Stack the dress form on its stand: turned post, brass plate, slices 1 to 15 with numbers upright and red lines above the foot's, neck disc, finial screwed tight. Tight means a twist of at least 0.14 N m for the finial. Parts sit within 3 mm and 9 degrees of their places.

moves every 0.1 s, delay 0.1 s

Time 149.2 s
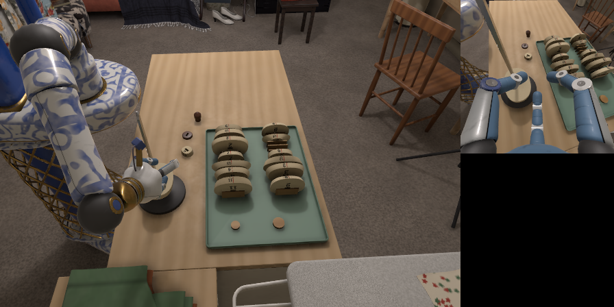C549 R459650369513561578591525466037t500473647i523513646m477514647e412575382

R523497518485471487500
R523498521486471487500
R523500523486471487500
R522501525486471487500
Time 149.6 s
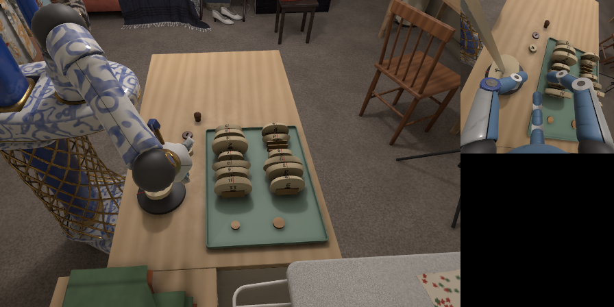C549 R467650377496574567600504501037t500473647i523513646m477514647e420569390

R522503527487471487500
R522504529488470487500
R522505531489470487500
R521506532489470487500
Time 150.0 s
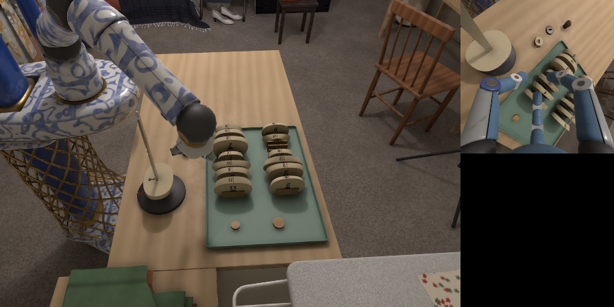C549 R476652389486586548588489545037t500473647i523513646m477514647e426561401

R521507533489469487500
R521508535489469487500
R521509536490469487500
R521509536490469487500
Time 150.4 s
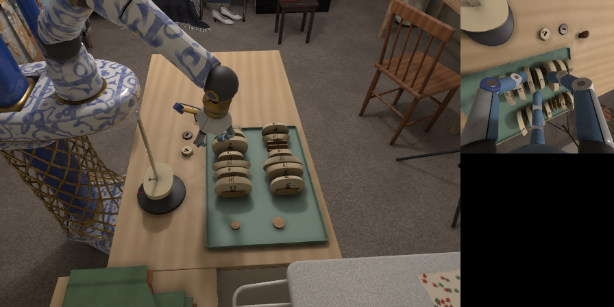C549 R487657405486596525549485586037t500473647i523513646m477514647e429555411

R521509536491469488500
R519511536491470488500
R518514534492473489500
R514517527493478491500
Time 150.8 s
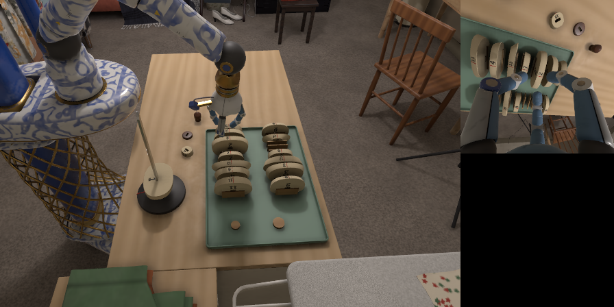C549 R495663420496600508505492600037t500473647i523513646m477514647e432552420

R509520517495486494500
R504518509498493497500
R501513503
R500507500
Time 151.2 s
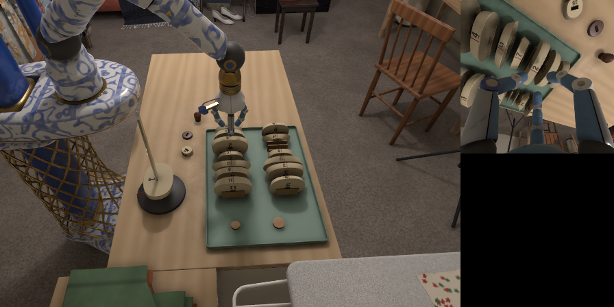C549 R497669423499600505495495600037t500473647i523513646m477514647e435554422

hold
hold
hold
R500504500
R500508500499500500500
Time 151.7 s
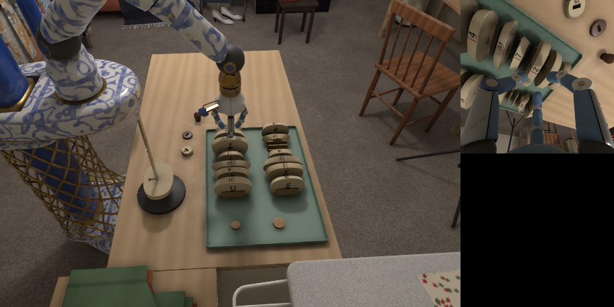C549 R497670423499600505495495600037t500473647i523513646m477514647e436555422

R500513500
R500516500499500499500
R500517500
R500515501
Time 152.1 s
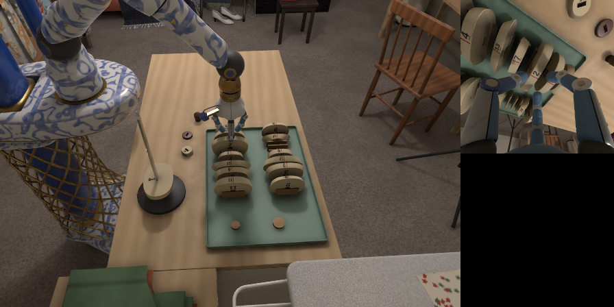C549 R497676423500600504495496600037t500473647i523513646m477514647e439558422

R500510500
R500506500
hold
hold
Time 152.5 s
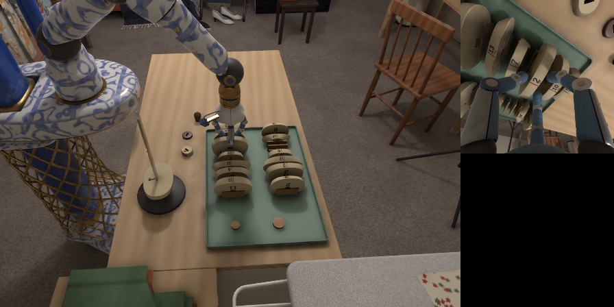C549 R497680423500600504495496600037t500473647i523513646m477514647e440560422

hold
Rt500506500i496498501m505497500
Rt500511500i491495501m509494500
Rt500508497i491495496m510494496
Rt500518491i477487486m523487486
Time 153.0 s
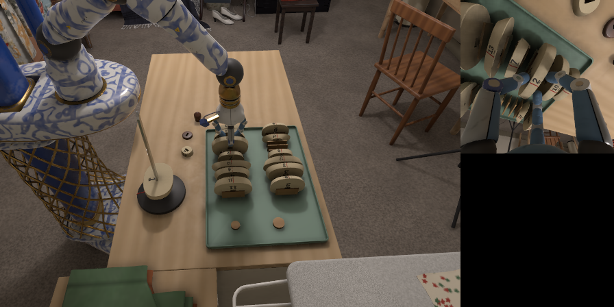C549 R497680423500600504495496600026t500479647i518511647m482510647e440560422

Rt500525484i470483476m530482476
Rt500527483i471482476m530482475
R500498500t500527483i477483480m523483479
R500493500t500528483m523483479
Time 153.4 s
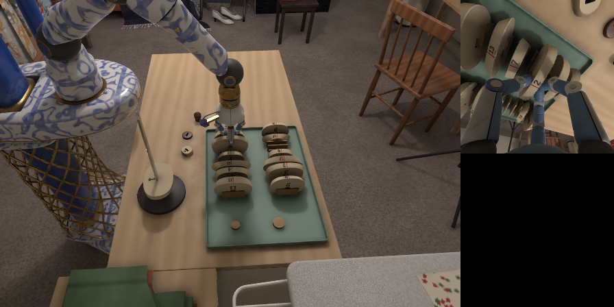C549 R497680423500600503495497600008t500482644i506507640m494507641e440560422

R499483501i478483480
R499472501
R499463500500503501500
R497458499501506503500
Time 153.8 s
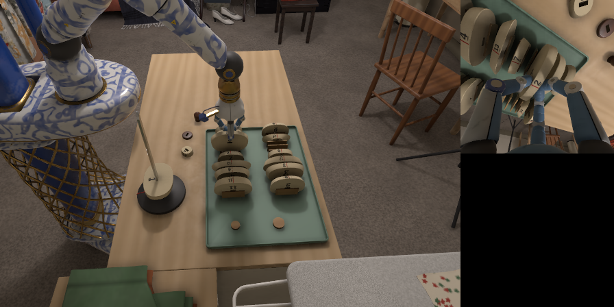C549 R497669423500600503497497600008t500483644i506508640m494508641e435554423

R494459497503512505500
R490465495505521507500
R486470494506527509500
R484473493507530511500
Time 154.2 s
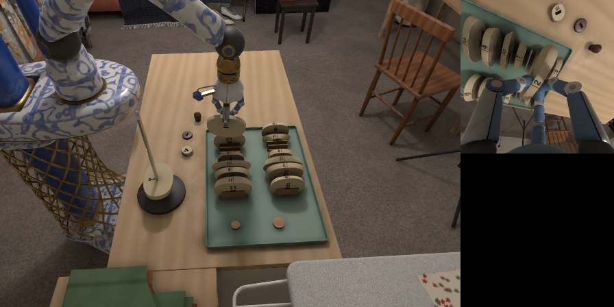C549 R494655422494599509520493598008t500483644i506508640m494508641e429548424

R483474493508531512500
R483475493508531512500
R483476492508531512500
R483476493508531512500
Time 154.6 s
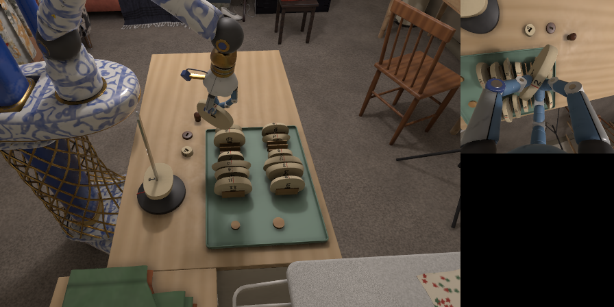C549 R485642419485595526567490573008t500483644i506508640m494508641e425545422

R482477492509531512500
R482477492509531511500
R482477491509531511500
R481477492510531512500
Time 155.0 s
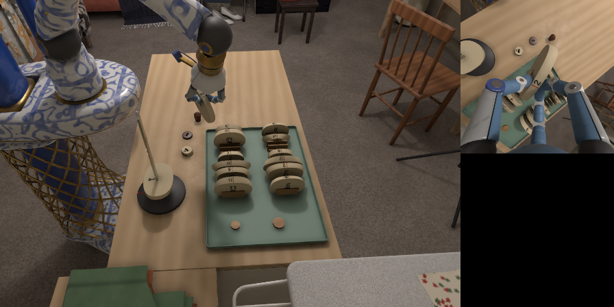C549 R478633417486589543592496539008t500483644i506508640m494508641e419542420

R481479492511530512500
R481479491511530512500
R481480491512530511500
R480481491513530511500
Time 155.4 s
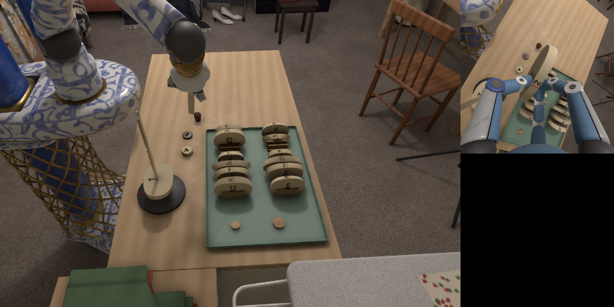C549 R470622414498578562599512489008t500483644i506508640m494508641e412539419

R479482490513529511500
R479482490513528510500
R479484491514528510500
R479485490515529510500
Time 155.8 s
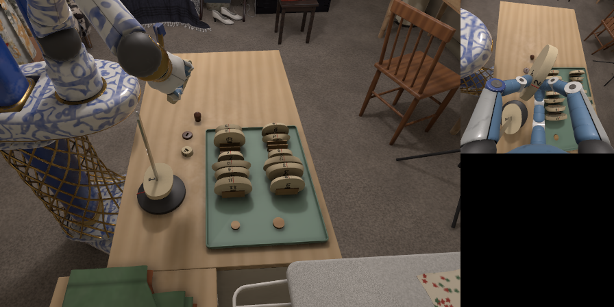C549 R461614410517566573581532452008t500483644i506508640m494508641e403535419

R479486489516528509500
R478488489517527508500
R477490488517527508500
R477491488518527507500
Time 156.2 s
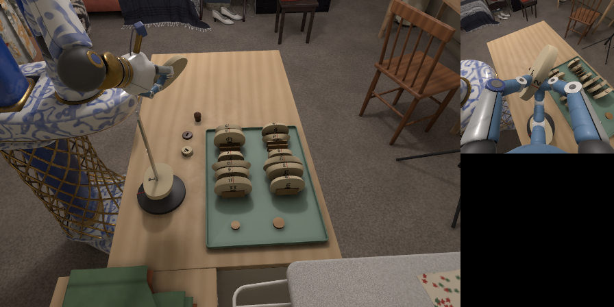C549 R452608405542551575550556434008t500483644i506508640m494508641e396533420

R477494488518527506500
R476496487519527505500
R475497486520526504500
R475500485521525503500
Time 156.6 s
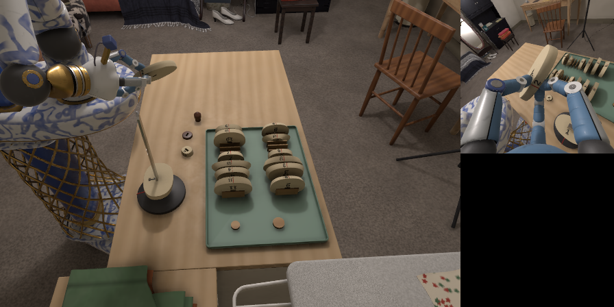C549 R444605400565537566522575437008t500483644i506508640m494508641e389531420

R475503484522525502500
R474505484522525501500
R474507483522525499500
R473510482522524498500
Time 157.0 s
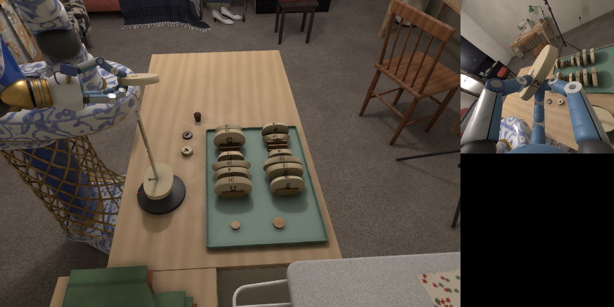C549 R433606392587519546500592461008t500483644i506508640m494508641e384533416

R475512481522523497500
R479512482520522495500e487511478
R491511487516518495500
R506509493511512497500
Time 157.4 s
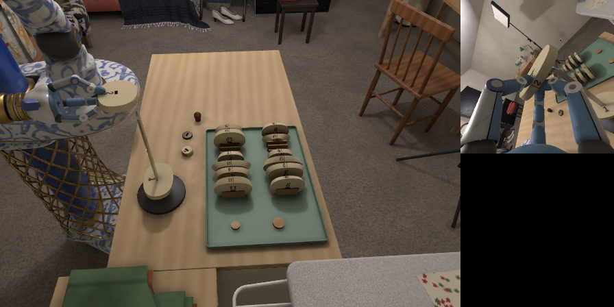C549 R424611383599502514499600495008t500483644i506508640m494508641e380537407

R520507498506506499500
R526504501
R522503502
R514501502
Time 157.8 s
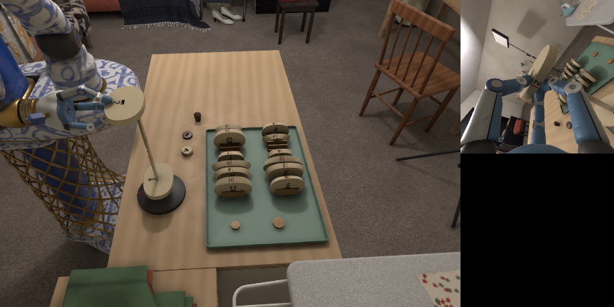C549 R432614382600500509500600501008t500483644i506508640m494508641e383538406

R507500501
hold
hold
hold
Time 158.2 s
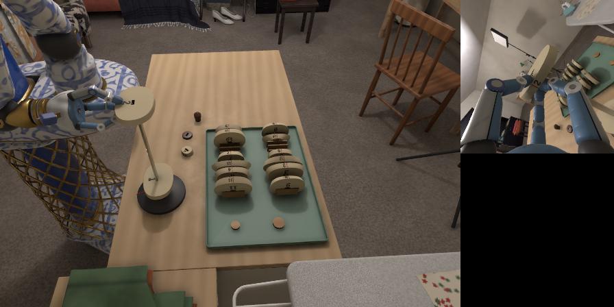C549 R435614383600501509499600500008t500483644i506508640m494508641e384538406

R500501500
R501503500
R501505500
R501507500
R500508500
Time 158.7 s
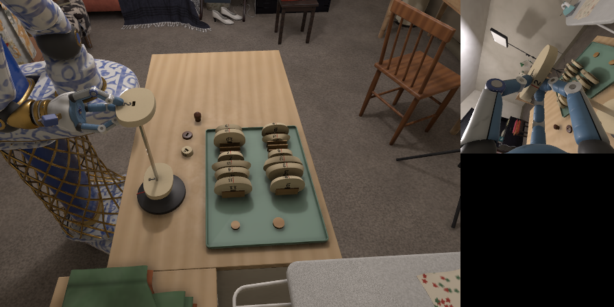C549 R435616383600501509499600500008t500483644i506508640m494508641e385539404

R500508500
R500506500500500501500
R500504500
R500502500
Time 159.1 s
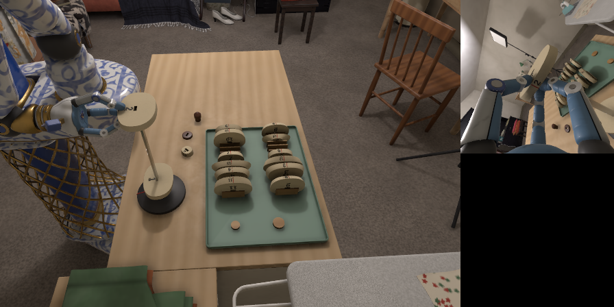C549 R435619383600501509499600500008t500483644i506508640m494508641e385541402

hold
hold
hold
R500502501
R500506501
